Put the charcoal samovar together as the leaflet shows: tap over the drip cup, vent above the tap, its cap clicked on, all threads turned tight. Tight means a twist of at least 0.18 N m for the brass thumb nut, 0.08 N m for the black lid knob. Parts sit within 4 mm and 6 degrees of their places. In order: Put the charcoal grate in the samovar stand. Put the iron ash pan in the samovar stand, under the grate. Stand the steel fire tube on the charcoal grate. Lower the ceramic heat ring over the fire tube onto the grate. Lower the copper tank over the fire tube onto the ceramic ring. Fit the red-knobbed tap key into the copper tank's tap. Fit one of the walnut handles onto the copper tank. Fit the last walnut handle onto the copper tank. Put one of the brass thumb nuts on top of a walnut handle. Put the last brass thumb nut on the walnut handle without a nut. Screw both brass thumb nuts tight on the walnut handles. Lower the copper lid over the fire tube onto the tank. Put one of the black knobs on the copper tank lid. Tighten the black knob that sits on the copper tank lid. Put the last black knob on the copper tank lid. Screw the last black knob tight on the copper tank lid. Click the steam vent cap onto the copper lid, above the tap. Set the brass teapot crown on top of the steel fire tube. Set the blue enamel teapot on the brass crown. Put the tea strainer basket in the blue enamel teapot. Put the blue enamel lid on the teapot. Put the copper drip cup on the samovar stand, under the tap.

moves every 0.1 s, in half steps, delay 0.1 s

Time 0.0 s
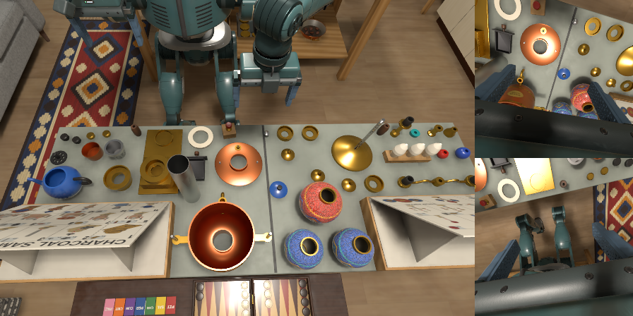C563 R430608379500600499400500495110e361566405 L520619345499600501600501505110e565575404

hold
R491508496 L494508503502492500500
R477524488500502500492 L485520505504480501495
R455544476500504500500 L471536510509462502500
R432564466500506500477 L460550514513442504486
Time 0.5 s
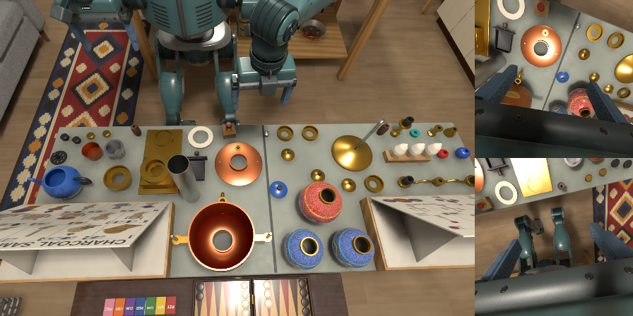C563 R426611377500600499400500496102e359568405 L517622346498600503599501516105e564575403

R419578458500508500500e444558515 L454556515513430506500e487506486
R417582457500508500468e447558520 L454556515514426508481e492504489
R417582457500508500500e451560519 L456552512512424510500e499508492
R416584455500510500465e457560520 L455550511511424514483e506510497
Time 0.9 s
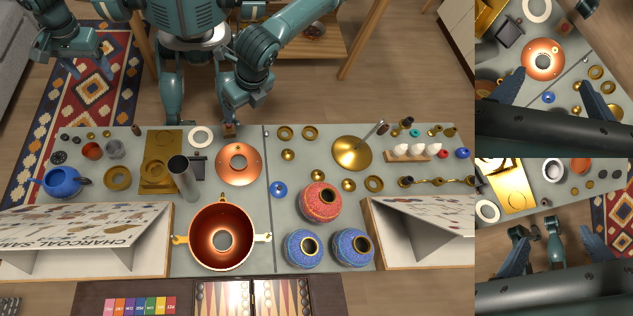C563 R408628369500600500400500502071e347580408 L507634349490599511576500565078e562576400

R416584455500512500500e463556521 L457548510509424515500e511510502
R416584455498512500466e470552522 L459546508507424515485e513508506
R414582455498510500500e475546519 L460544505505424517500e514504510
R414582453498510500500e483540516 L462544505503424518485e514500512
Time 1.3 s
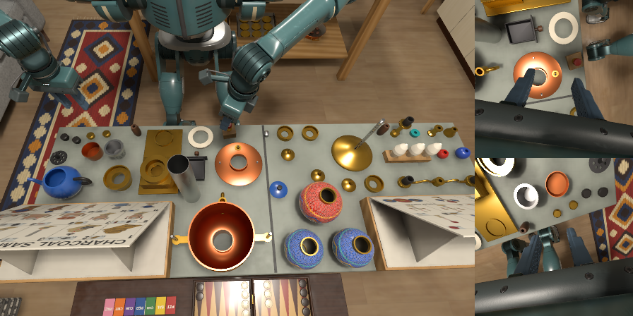C563 R390648359501600500401500511035e339593413 L498645351474596507528500596053e563578400

R416584453498510500500 L464542503499426518500e514502512
R416584455500510500500 L464544501497426519484e514508508
R420578456500510500500 L465542500495426517500e503498504
R425570459498508502500e499530492 L467540500493430516500
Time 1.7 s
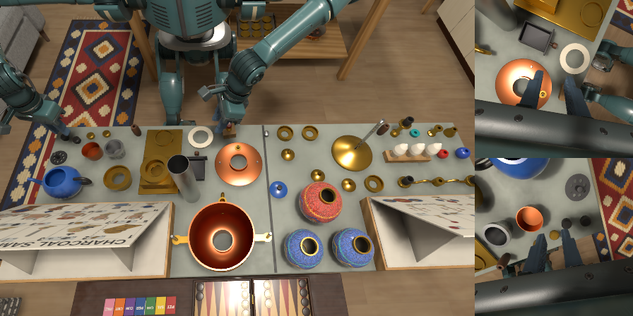C563 R371666350501600501402501518023e336601415 L490655352462592488471500596029e566579402

R439558467498506502500 L470534502492440514500e439436499
R463536478498504500500 L478526500494454509500e417424501
R483516487 L487518498495464507500e417436501
R488510490 L492516500495468505500e435460498
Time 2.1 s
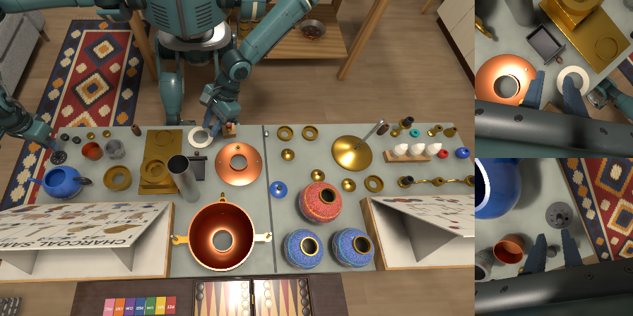C563 R359677344500600501402500522023e336606413 L484662352464588468435501576028e554568402

R488512492 L490518502497470505500e461488489
R489512494 L484524503497466507500e501530473
R493508493500502500500 L478532500491454508500e529580448
R495506495 L473536499487442508500e526612432
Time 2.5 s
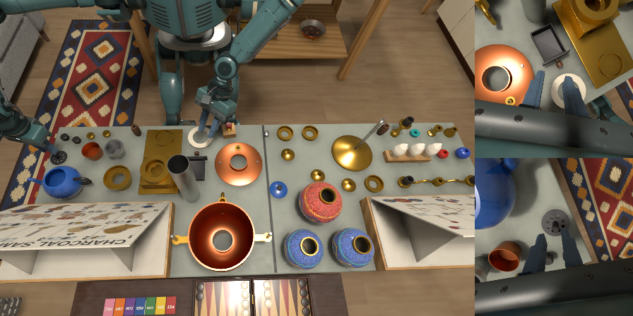C563 R357680343500600500402500522023e336606412 L481667353471586458418500558028e546565399

R495504497 L471540499485436507500e488614427
L470548502483432505500e434596429
L470542504485444505500e417566447
L479532506491460504500e431544468
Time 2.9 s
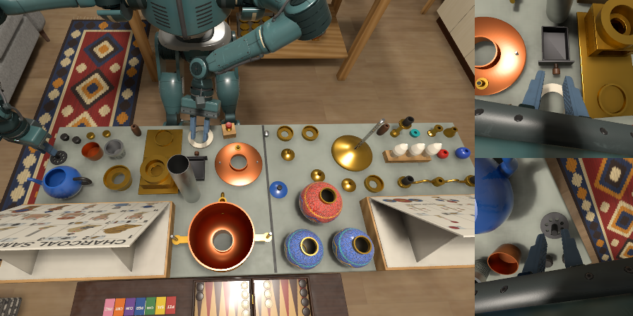C563 R356680342500600500403500523023e336607411 L475677353492579440401501514028e543588384

L489520504494476501500
L493512503496488501500
L496504501498494500500
hold
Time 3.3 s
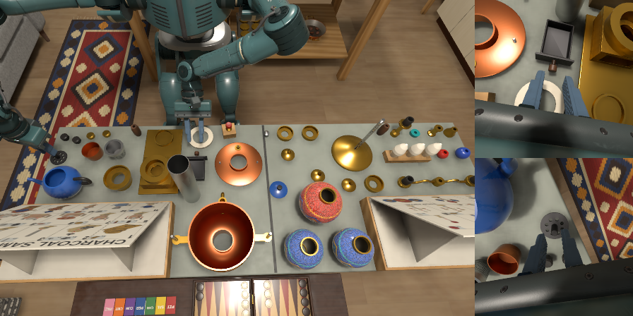C563 R356680342500600500403500523023e336607411 L472680354502577436400500497028e532595379

hold
R500518502
R499536504
R499540504
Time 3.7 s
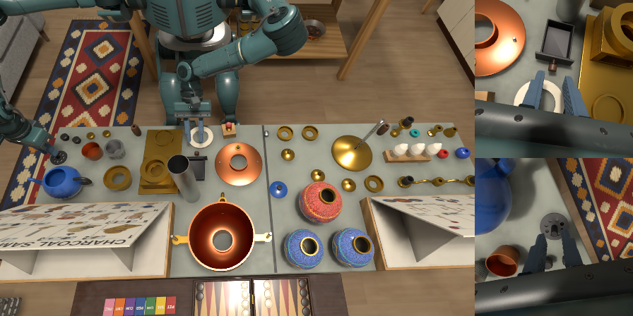C563 R356683342500600501403500523023e336607411 L472680354502577436400500497028e531595379

R500532502
R500522500
R500512500498500500477
hold
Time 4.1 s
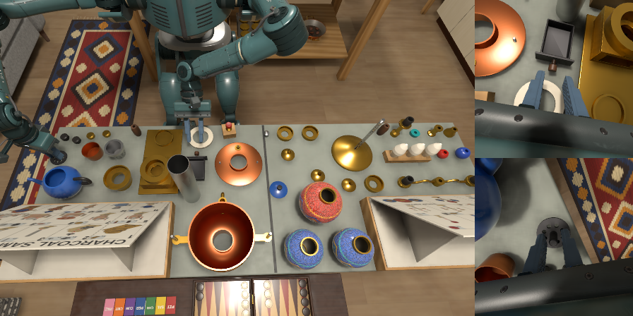C563 R356689343500600500403500523023e337609410 L472681354502577436400500497028e531595379

hold
R500500498
hold
R500500500
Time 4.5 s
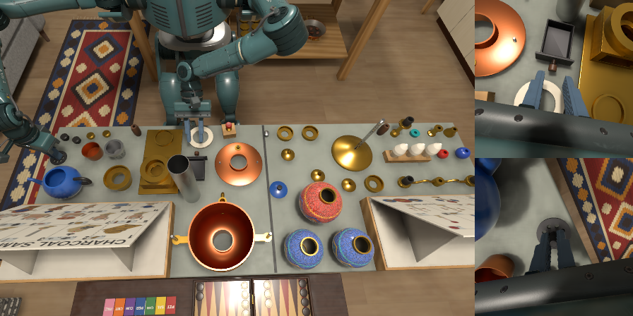C563 R356690343500600500403500523011e337609410 L472680354502577436400500497028e531595379

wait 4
R500496500
R500482500
R506466501
R529456501500502500500
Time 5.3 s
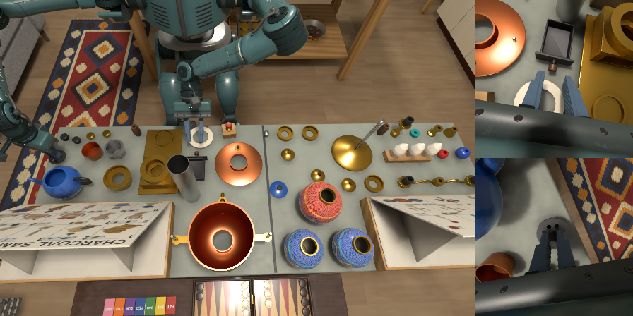C563 R356687343500600500403500523011e336609411 L472681354502577436400500497028e531595379

R553448502502504500500
R579444499502506500500e516472477
R597444496500508500500
R609450494500510500500
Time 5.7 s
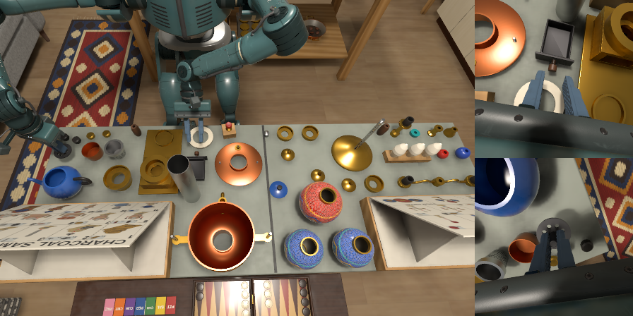C563 R370675342500600500404500526011e338605409 L472680354502577436400500497028e531595379

R612460489502510500500
R613470483502510500500
R614478478500512500500e561472437
R616484476500512498500e571476436
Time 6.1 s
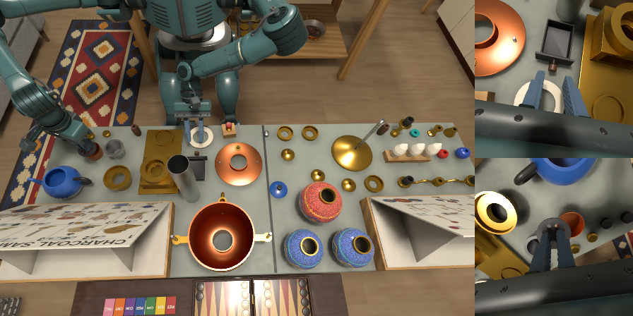C563 R394667339499600501406499534011e347599398 L472681354502577436400500497028e531595379

R615488474500510498500e578482438
R617496472500510500500e586490439
R616498468498510500500e589496444
R610504469500510498500e589502453
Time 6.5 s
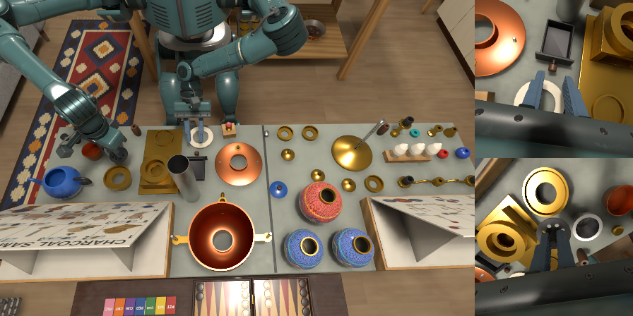C563 R420665333499600501409499542011e364595384 L472680354502577436400500497028e531595379

R600508471500508498500
R575510478
R548508485498502500500
R527504491 L500500500
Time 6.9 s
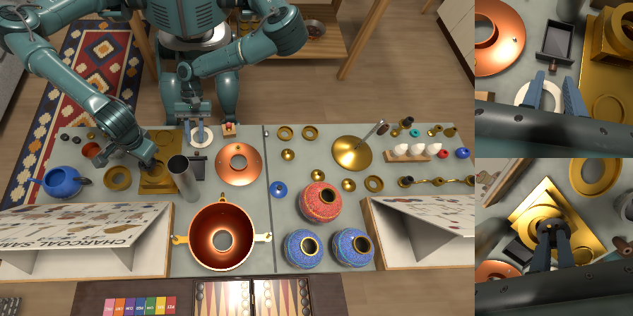C563 R440667327500600501411499546011e383596375 L472681354502577436400500497028e531595379

R515502495
hold
hold
hold
R500500500500502500500
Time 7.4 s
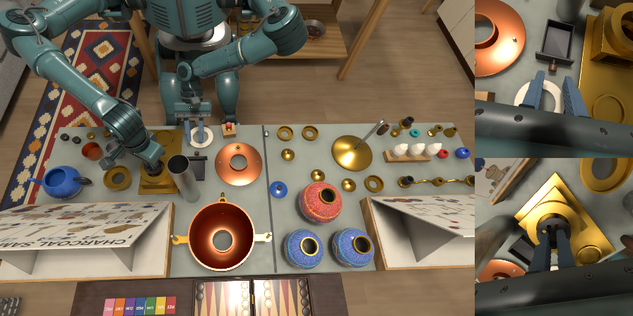C563 R443667326500600500412500547011e387597373 L472681354502577436400500497028e531595379

hold
R500512500500500500500
R500522500
R502524500
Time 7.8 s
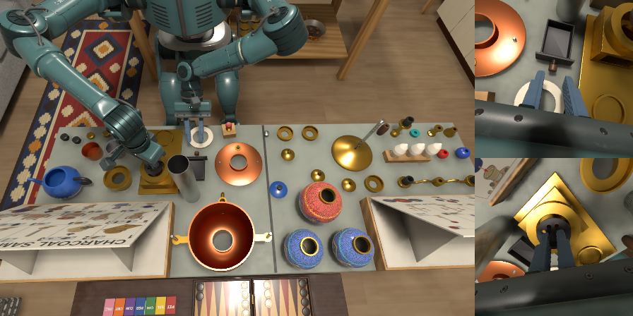C563 R443669326500600500412500547011e387598373 L472681354502577436400500497028e531595379

R502520500
R500520500
R498520500
R500516500
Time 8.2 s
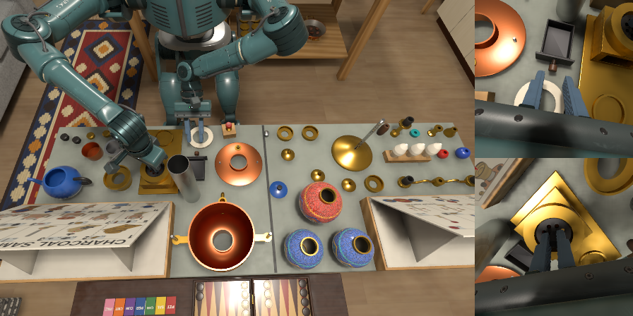C563 R443674326500600500412500547011e387600372 L472681354502577436400500497028e531595379

R500508500
R500504500
hold
hold
R500502500500500500512 L501518486
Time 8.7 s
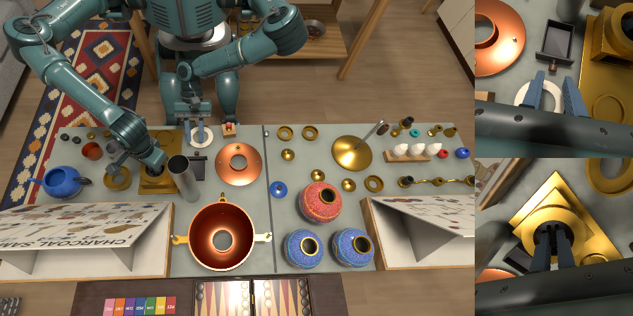C563 R443676326500600500412500547011e388602372 L472681354502577436400500497028e531595379

L505536471
L504540467500498500500
R500498500 L503536471
R500484500 L500526480
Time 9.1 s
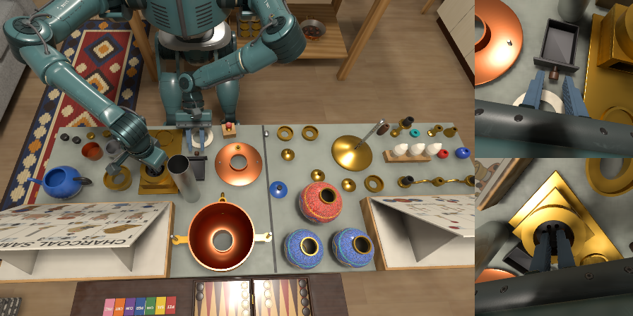C563 R443676326500600499412500547011e388602372 L473688348503577436400500496028e531600378

R500462500 L500512488500500500471
R500434500
R500412500e500454510 L500500500
R500396500e503446514
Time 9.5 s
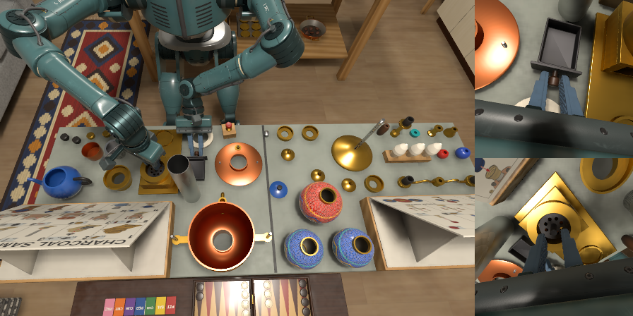C563 R443665326500600499412500547023e387598373 L473690346503577436400500496015e531603377

R500388500
R500386500
R502388500 L500496500
R502396500 L500484500e498484502
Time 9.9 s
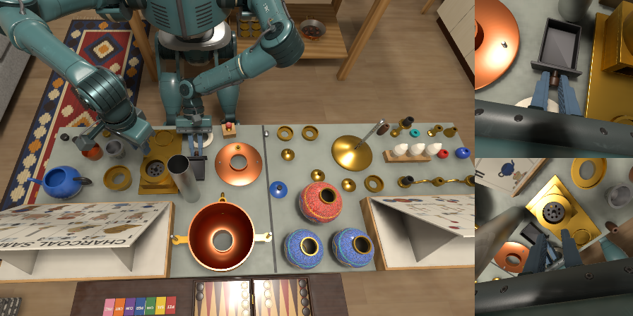C563 R443640326500600499412500547023e388587376 L473690346503577436400500496015e531603377

R500410500 L499472504e499474504
R498436500 L494468523
R500462500 L489468547
R500480500 L475472572
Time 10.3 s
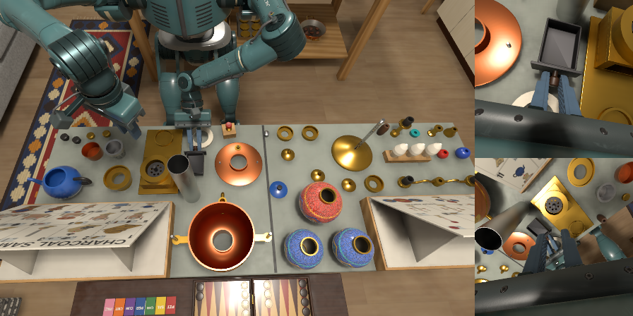C563 R443623326500600500412500547023e391579379 L472684350503577436400500496015e531599378

R500490500 L459476587e447490498
L436486571500502500500e424500496
L415494545e414514496
L410500519e418520499
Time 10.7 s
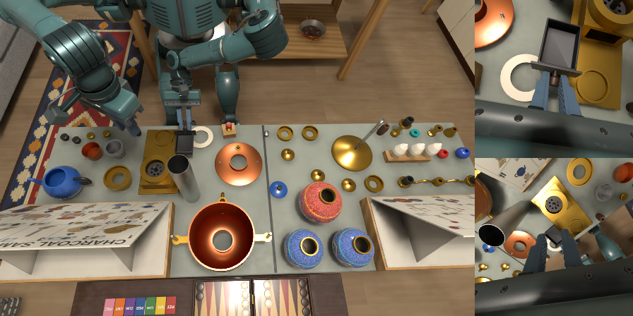C563 R443621326500600500412500547023e392579379 L461680366502577436400500496015e521597377

L418502499e430514505
R500500500 L442500493e456510504
L464498495
L483498495
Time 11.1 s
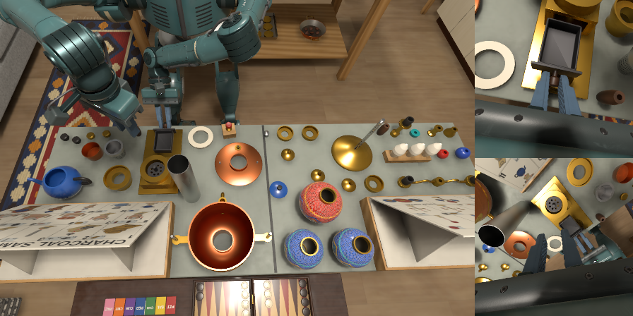C563 R443621326500600500412500547023e392579379 L445680366503577436400500496015e505601378

L489500498
L496500499
hold
hold
hold
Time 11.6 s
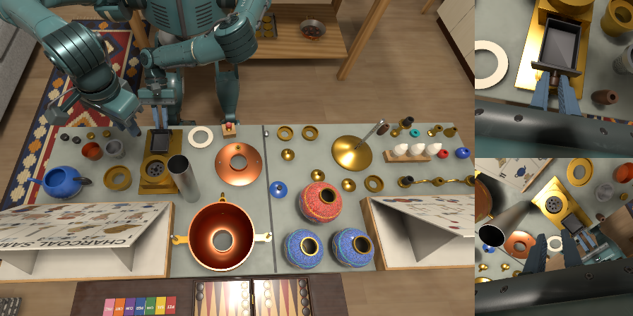C563 R443621326500600500412500547023e392579379 L444680365502577436400500497015e504601378

L500514490498500500500
L500526480
L501520475
L501504473
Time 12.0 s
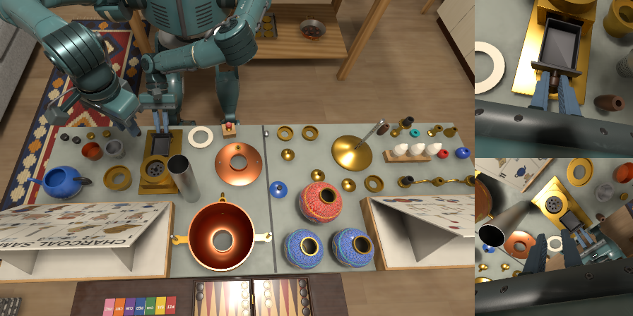C563 R443621326500600500412500547023e392579379 L444684362502577436400500497015e504603378

L502500479
L500500488
hold
hold
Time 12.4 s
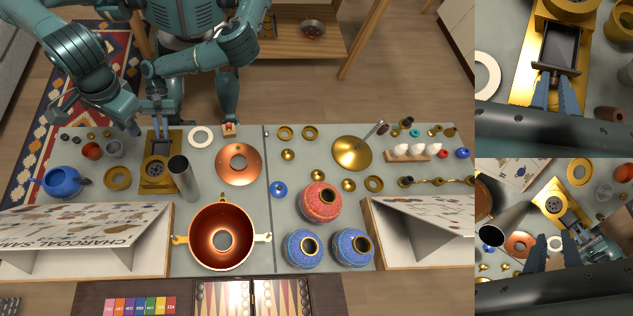C563 R443621326500600500412500547023e392579379 L444684358502577436400500497015e505604377

hold
L501500486
L501500471
L501498463
L503498461
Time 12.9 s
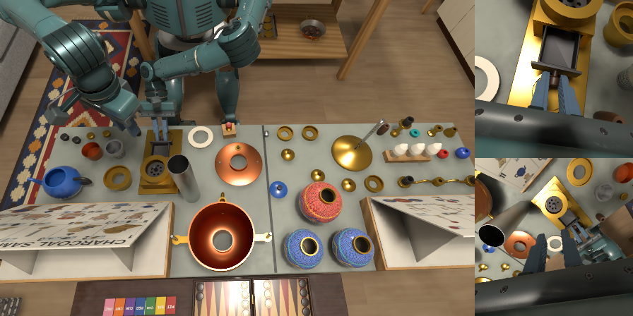C563 R443621326500600500412500547023e392579379 L444684355502577436400500497015e506604377

L502498459e504498499
L500500459e500498500
L499500464
L501502471
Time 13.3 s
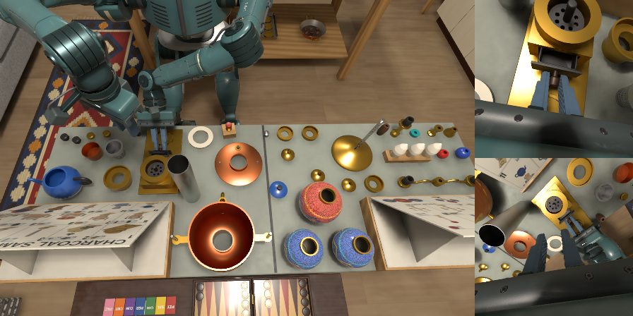C563 R443621326500600500412500547023e392578379 L444684346502577436400500497015e507604377

L500500480
L502500487
hold
hold
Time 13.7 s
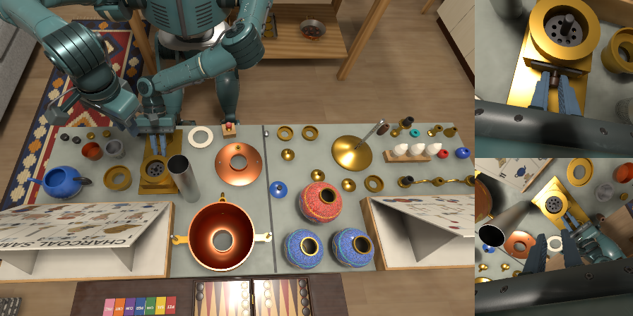C563 R443621326500600500412500547023e392578379 L444685342502577436400500496015e508605377

hold
L500500498500500498512
hold
hold
hold
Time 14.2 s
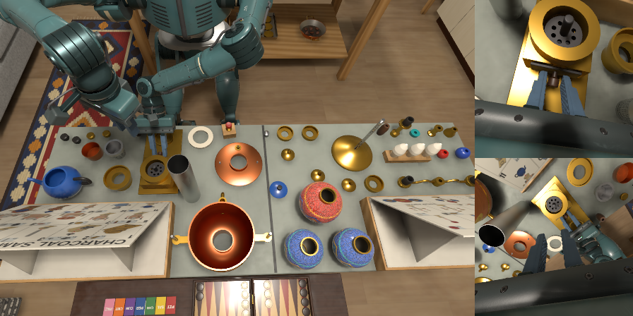C563 R443621326500600500412500547023e392578379 L444685342503577436400501496026e507605377

L500500500
hold
L501492506
L500476520
L500458533
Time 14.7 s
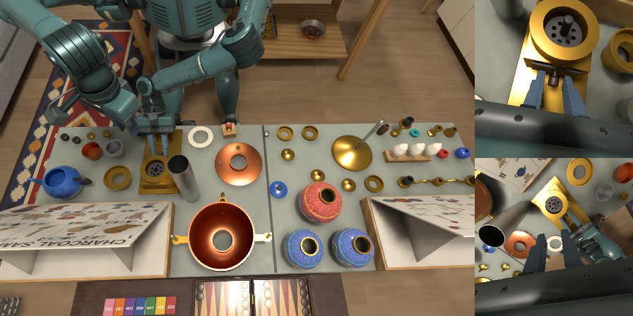C563 R443621326500600500412500547023e392578379 L444683343503576436400501496027e508604377

L499444537
L499428529
L500410512e515442513
L500414500
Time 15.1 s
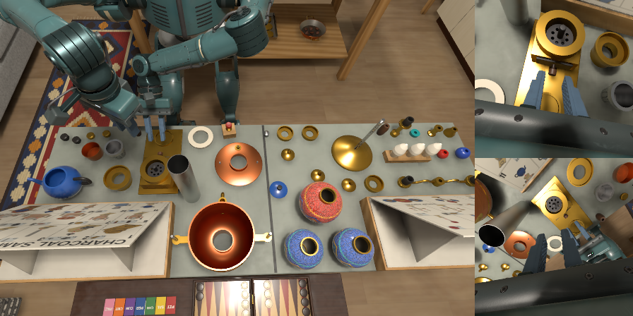C563 R443621326500600500412500547023e392578379 L444669349502576436400500497027e510597378

L499438496
L499464496
L499482496
L500492498
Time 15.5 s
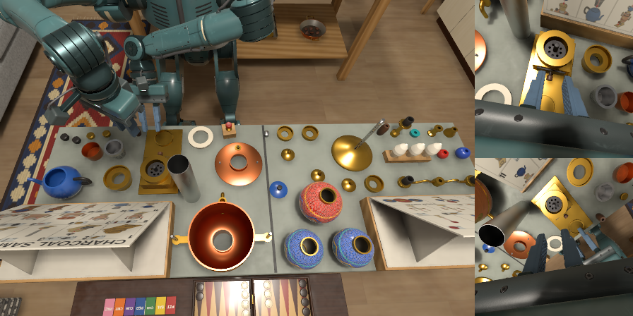C563 R443621326500600500412500547023e392579379 L444657349502577436400500497027e512588380

hold
hold
L500500500 B501500500
B510501498
B525501496
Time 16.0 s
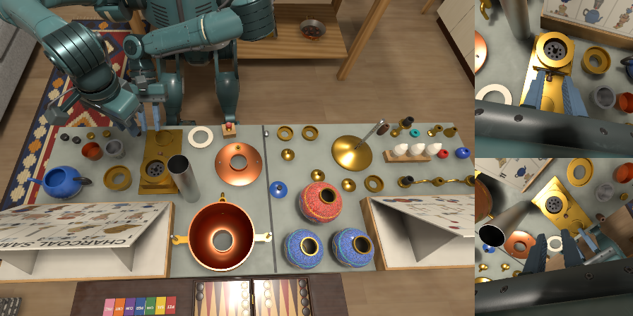C563 R443621326500600500412500547023e392579379 L444656348503576436400501497027e512588380

L501502496 B537502495
B540502494
B532501495
B516500497
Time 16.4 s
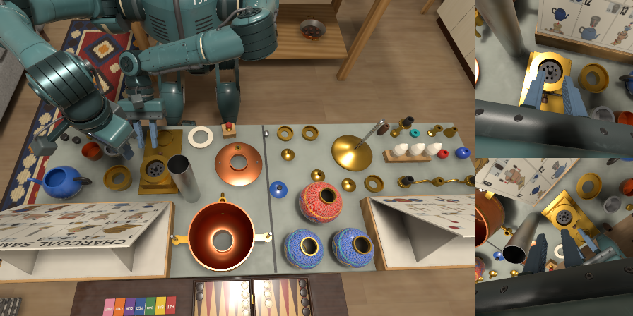C563 R442621310500600500413500549023e392579366 L444656333501577436400500498027e513588366

hold
hold
hold
hold
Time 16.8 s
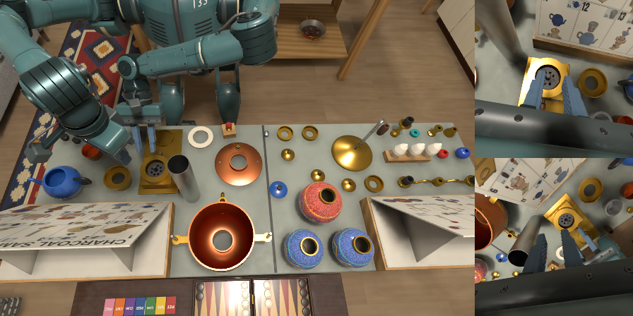C563 R442621309500600500413500549023e392579363 L443656331501576436400500499027e512588361

hold
hold
R486504513500504500500
R466510527500512500516
R441514546500522500500
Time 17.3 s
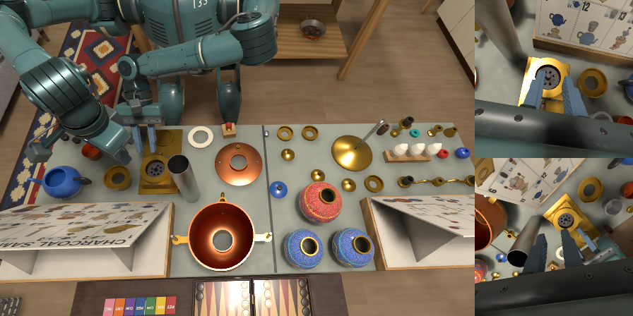C563 R441621310500600500413500550023e390579363 L443656331501576436400500499027e512588362

R424518561500532500539
R416522571502540500500
R411522576502546500540
R411524578502548500539e405508569
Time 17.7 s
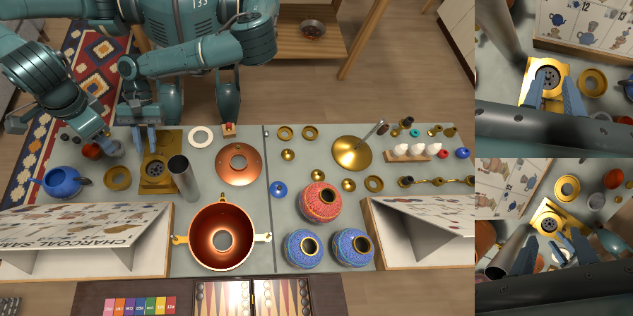C563 R426625322500600499427500568054e370579372 L443656331501576436400500499027e513588362

R413526580502548500540
R420530584502546500532
R427532587502542502500
R437534587502530502500
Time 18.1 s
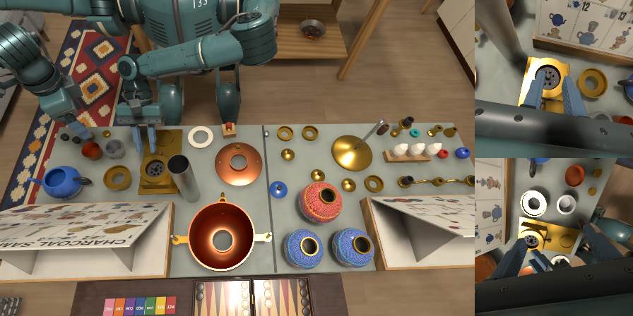C563 R407631340501600499456501590090e350583388 L443656331501576436400500499027e513588362

R448532581502518502500 L500496500
R464524560502510500500 L503482495506508499500
R479516539 L508462490512518500513
R490508520 L513436485524532498500
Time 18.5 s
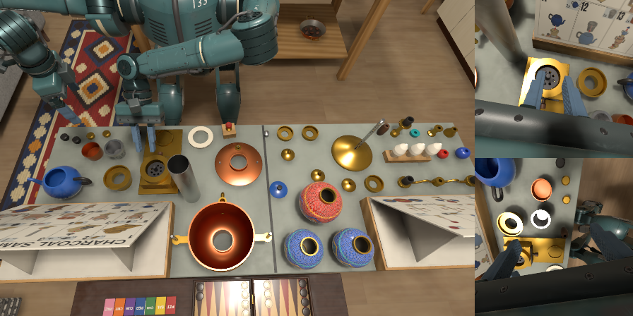C563 R396638357501600499471501596104e337593402 L443654331500578437400501501027e514587362

R494504511500500502500 L517416481533548494522
L526412475539558489500
L535420471540560484517
L548434462537562481500
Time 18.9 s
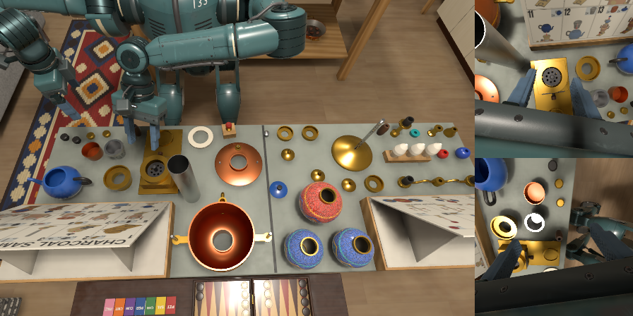C563 R394639360500600500471500596104e336595405 L448638326486590459406501534053e528584363

L561452456534562477500
L572476452532558474500
L577498453526552475500
L562508464517538481500
